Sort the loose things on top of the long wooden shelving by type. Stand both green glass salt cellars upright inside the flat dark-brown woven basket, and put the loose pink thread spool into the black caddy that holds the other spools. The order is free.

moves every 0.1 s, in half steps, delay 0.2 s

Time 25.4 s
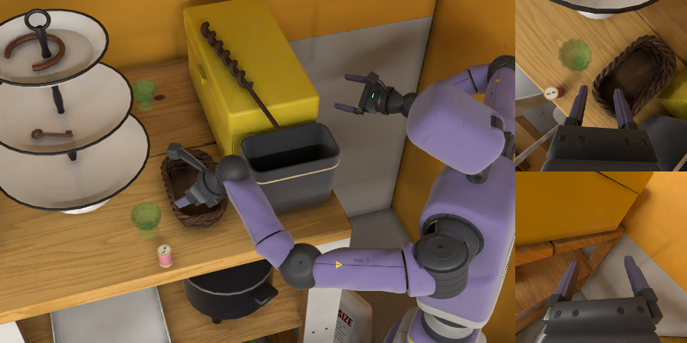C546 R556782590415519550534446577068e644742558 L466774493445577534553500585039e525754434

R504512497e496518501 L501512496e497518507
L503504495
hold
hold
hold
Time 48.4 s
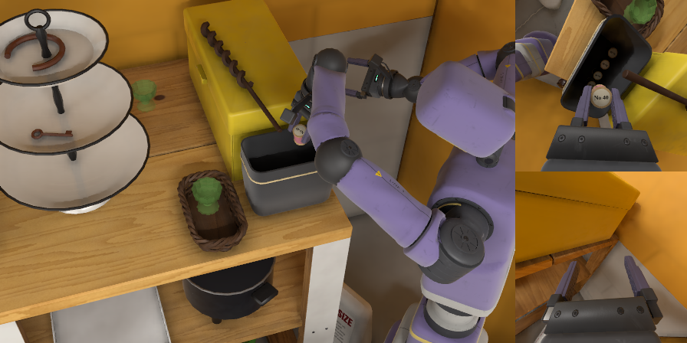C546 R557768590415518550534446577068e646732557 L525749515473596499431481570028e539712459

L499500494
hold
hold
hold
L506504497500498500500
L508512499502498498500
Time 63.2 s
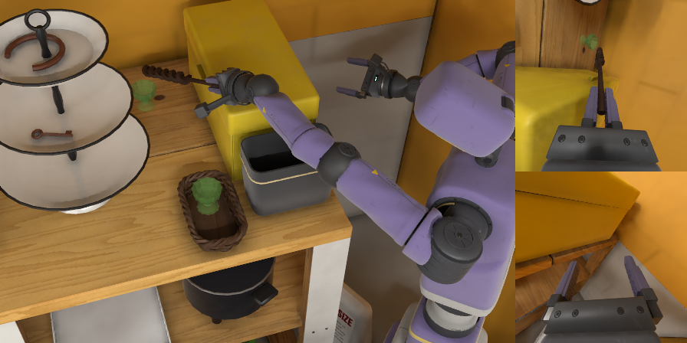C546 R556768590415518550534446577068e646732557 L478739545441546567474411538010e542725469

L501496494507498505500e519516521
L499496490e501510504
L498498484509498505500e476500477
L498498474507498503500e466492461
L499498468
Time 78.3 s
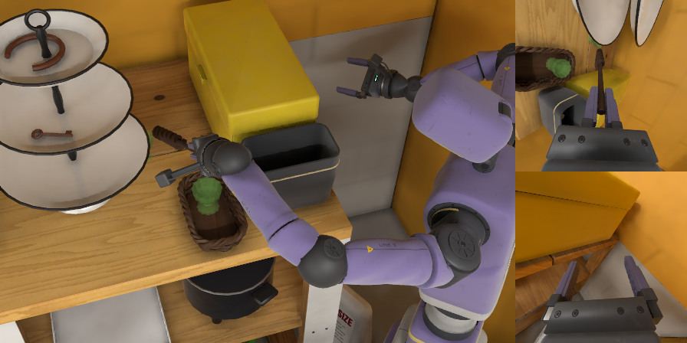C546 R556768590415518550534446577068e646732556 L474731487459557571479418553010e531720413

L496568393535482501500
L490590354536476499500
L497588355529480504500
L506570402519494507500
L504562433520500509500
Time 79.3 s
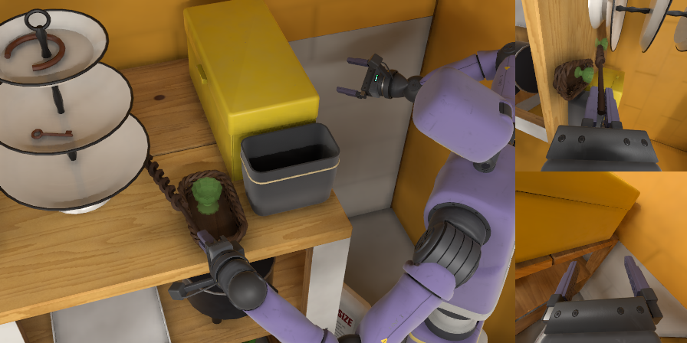C546 R557768590415518550534446577068e646732557 L477761454453529584489404527010e546773399

L474544492517492508500
L479534507515494508500
L483524519513496508500
L489514520511498506500
L496504517511500504500
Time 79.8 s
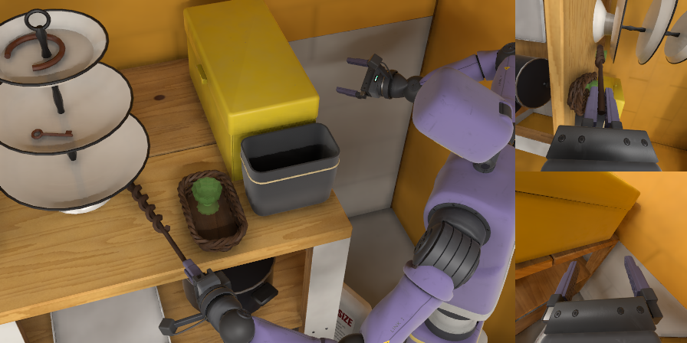C546 R556768589415518550534446577068e646732557 L470774450447518583492402517010e549780404

L501498510
L505494503
hold
hold
hold
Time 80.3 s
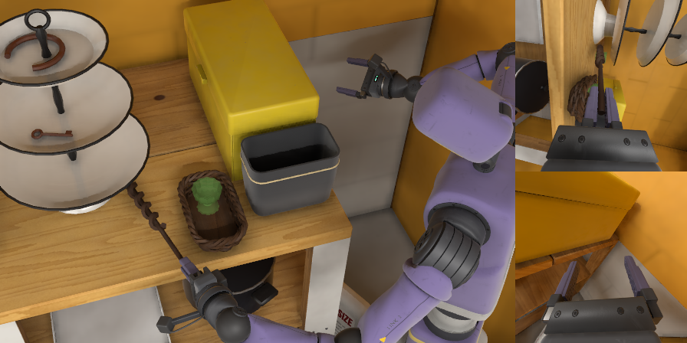C546 R556768589415518550534446577068e646732557 L468777453447517583492401515010e549781408

hold
L504492501
L506492501
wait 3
L502492502
L503492506
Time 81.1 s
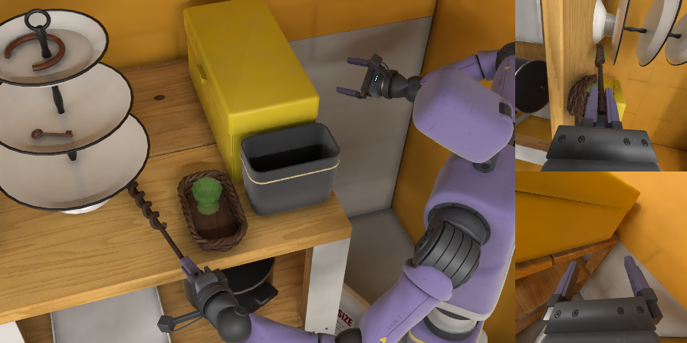C546 R556768589415518550534446577068e646732557 L469776453447517583492401515010e549781408

L504492512509500507500
L503490518
L501490520
L501490522509500503500
L501492522
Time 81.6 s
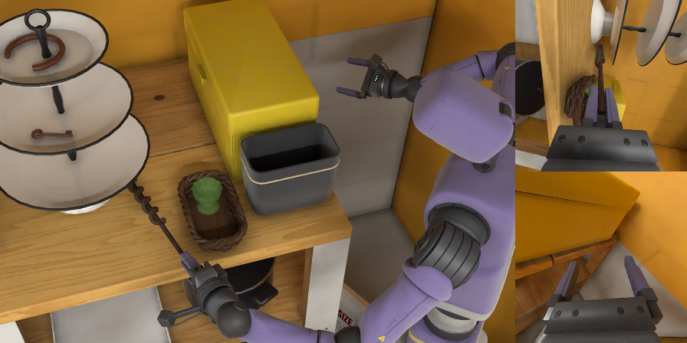C546 R556768589415518550534446577068e646732557 L468776457446516583493401514010e548781409

L499492522509502505500
L497492523
L497492521507502503500
L499492518507504503500
L498492516507506505500
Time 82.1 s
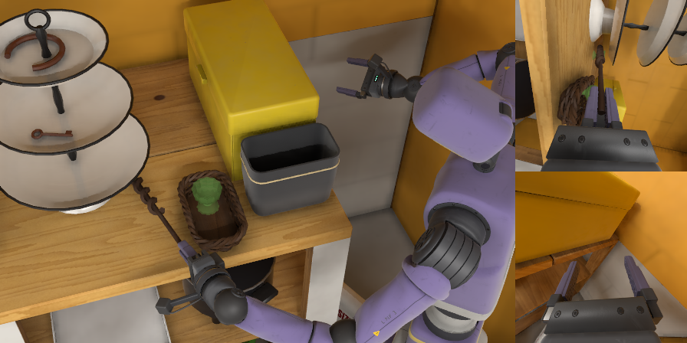C546 R556768590415518550534446577068e646732557 L466775464446516583492401514010e546781413

L500490516
L502488514507506503500
L504488512507506503500
L506486511507506503500
L505486509507506503500
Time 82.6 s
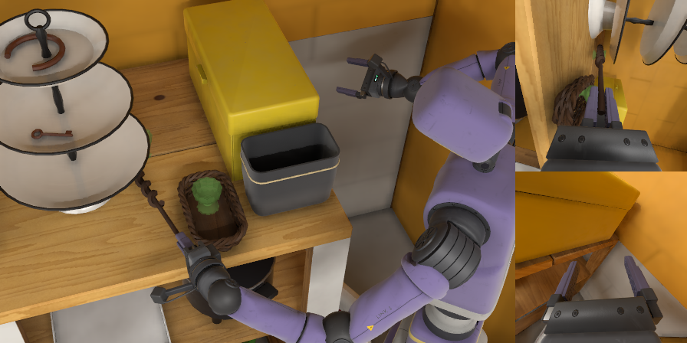C546 R556768590415518550534446577068e646732557 L465775468451518585492402516010e543779416

L507486509507506503500
L507486509507506503500
L507484509507506503500
L507484509507508503500
L507486509
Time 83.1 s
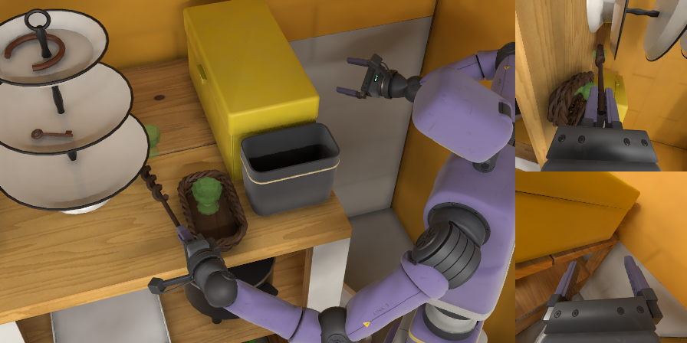C546 R556768590415518550534446577068e646732557 L466773471455521587492402519010e541777416

L507486507507504503500
L507488507
L507488505509504503500
hold
hold
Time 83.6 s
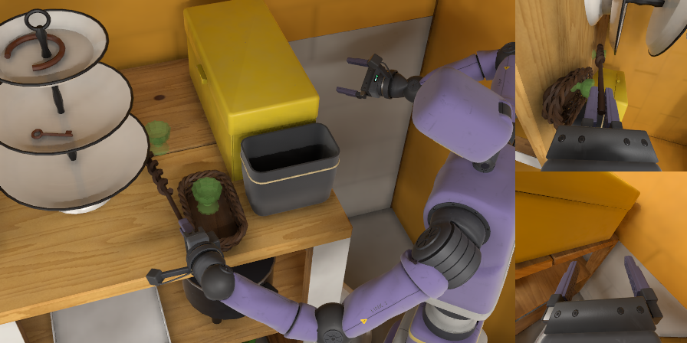C546 R556768590415518550534446577068e646732557 L467771473459522588492402520010e540775417

L504492499507502503500
hold
hold
L507492491
L508490483
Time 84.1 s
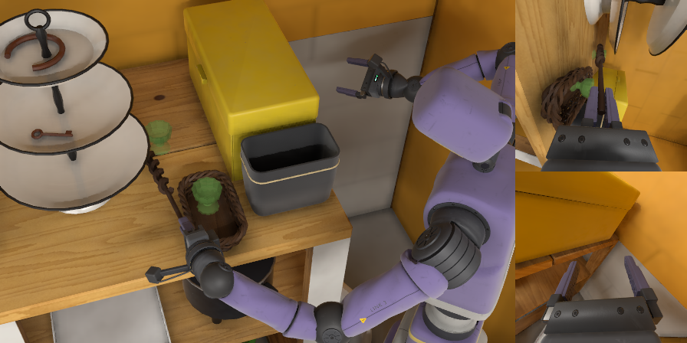C546 R556768590415518550534446577068e646732557 L467770473459523588492403521010e539775418

L509482468507502503500
L512476458504500501500
L515468453504500501500
L517460451502502502500
L522448458500502500500
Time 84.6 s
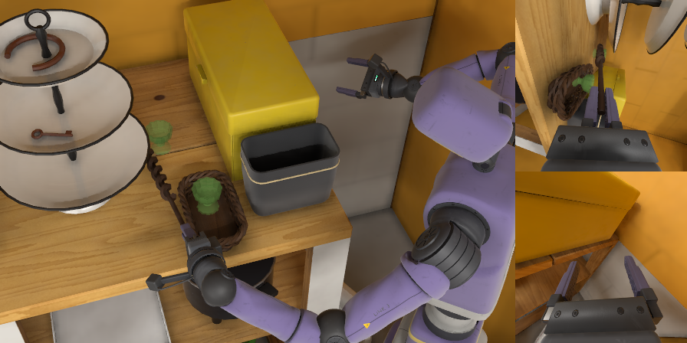C546 R556768590415518550534446577068e646732557 L469767466461525588491403523010e540774413

L528438472498500500500
L535430489498500500500
L541426504500500500500
L539424520500498500500
L533424533500498500500e470466519
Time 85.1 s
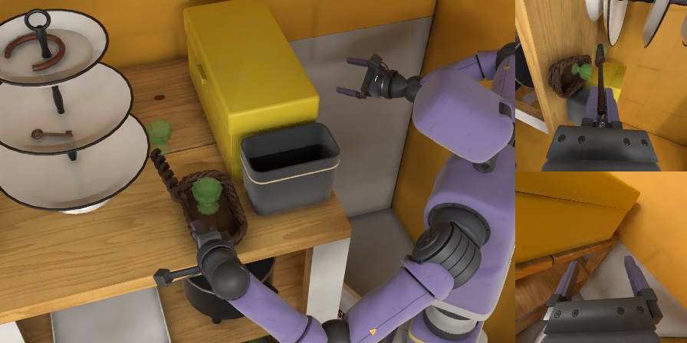C546 R556768589415518550534446577068e646732557 L476753458463535586488406533010e539767404

L523426547502500502500e461462538
L510432555504500501500e461462550
L499442561504498501500e462460560
L492452566504498501500
L486464567504500501500
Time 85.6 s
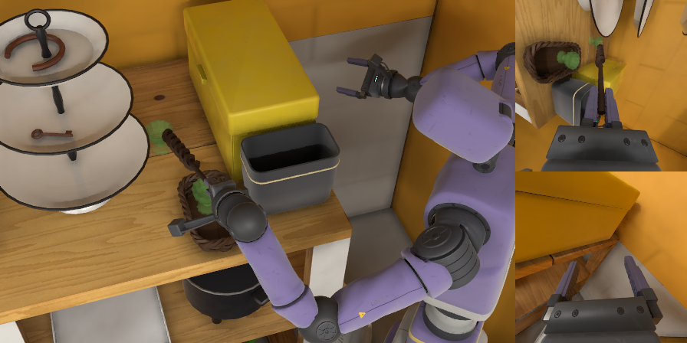C546 R556768590415518550534446577068e646732557 L481734472462545581483411542010e530754412

L479474564502502502500
L477484562502502502500
L475490560504500501500
L474492558504500499500
L476496556502500500500
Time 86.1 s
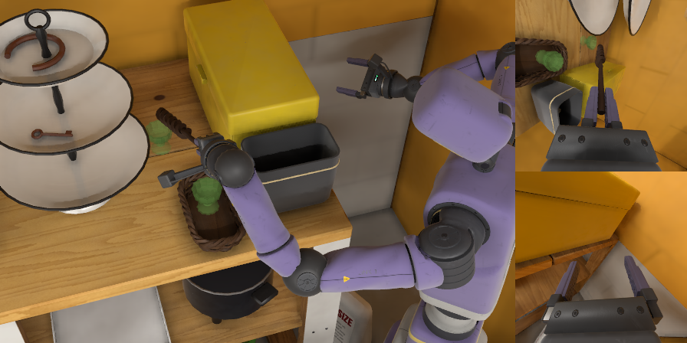C546 R556768590415518550534446577068e646732556 L476729488463550578482413546010e526746425

L481500547502500502500
L485504535502502502500
L493504519504502499500
L497504507504500501500
L500502500
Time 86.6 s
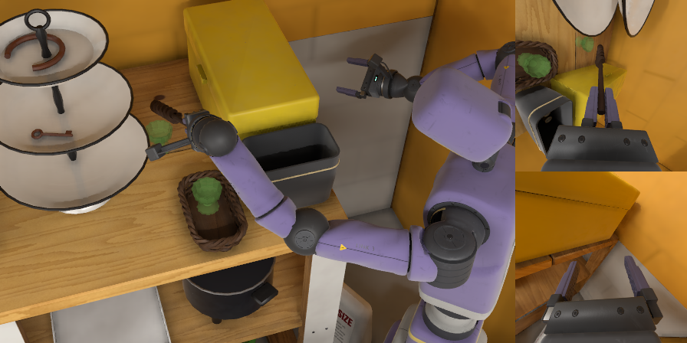C546 R556768590415518550534446577068e646732556 L470730502465555576480416551010e526736440

hold
hold
hold
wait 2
L501498494
hold
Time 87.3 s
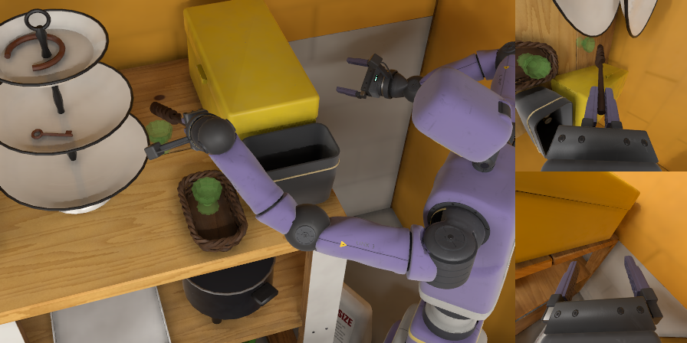C546 R556768590415518550534446577068e646732556 L469731503464555575479417551010e527735441

L501496496506498501500
hold
hold
L503498495507502503500
L503500491
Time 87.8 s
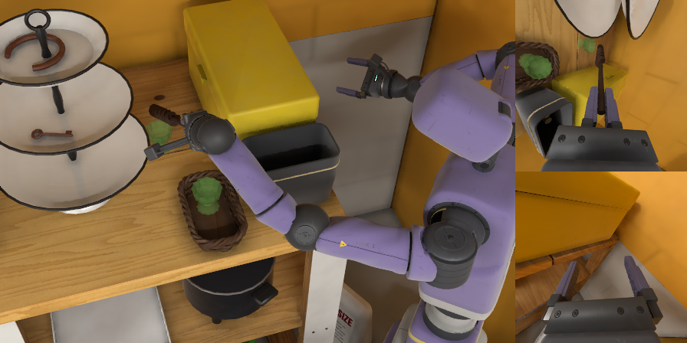C546 R556768590415518550534446577068e646732556 L469731502464556575478417552010e527735441

L504502483505502503500
L503502477
L503502469502502502500
L505500465502502500500
L505500465502502500500
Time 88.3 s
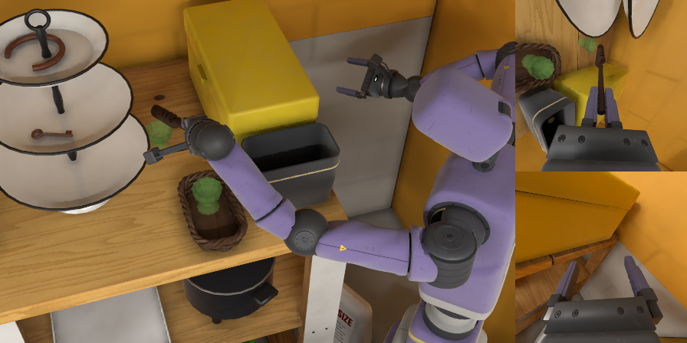C546 R556768590415518550534446577068e646732556 L469732500465555576480416551010e526737439

L503498465500502502500
L503498463500502502500
L505500463502502502500
L505498463502502502500
L503498465500502500500
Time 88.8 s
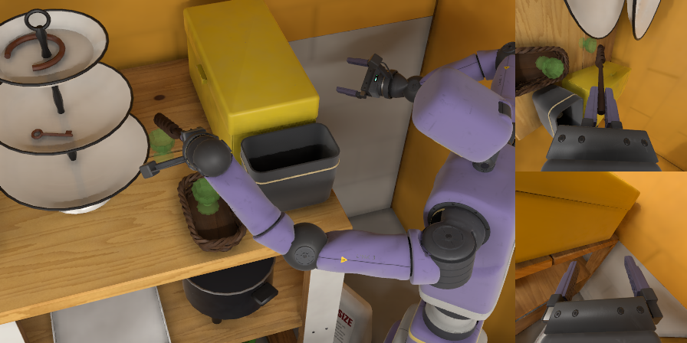C546 R556768590415518550534446577068e646732556 L469732491468555577482416552010e525739433

L503498467502502500500
L503498467500502500500
L504498473
L503498481498500500500
L502498488
